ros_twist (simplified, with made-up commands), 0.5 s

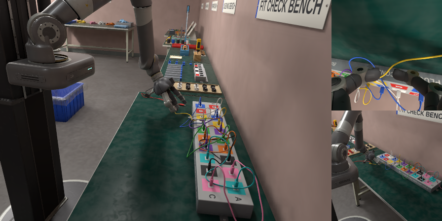R 500 315 802, 60 -17 -78, 3 98 -20, 22, tips 0 -24 158, 30 124 157, 0 21 160, -30 124 157. Base. Camera 689 -799 1280, -20 90 -39, 97 24 6

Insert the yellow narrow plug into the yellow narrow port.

twist: {linear: {x: -0.049, y: -0.028, z: -0.007}, angular: {x: 0.00, y: 0.00, z: 0.00}}
gripper: {position: 0.022}
thumb: {thumb_x: 0.000, thumb_y: 0.000, thumb_z: 0.000}
index: {index_x: 0.000, index_y: -0.002, index_z: 0.004}
middle: {middle_x: 0.000, middle_y: 0.000, middle_z: 0.000}
ring: {ring_x: 0.000, ring_y: 0.000, ring_z: 0.000}
cmd_vel: {linear: {x: 0.000, y: 0.000}, angular: {z: 0.000}}
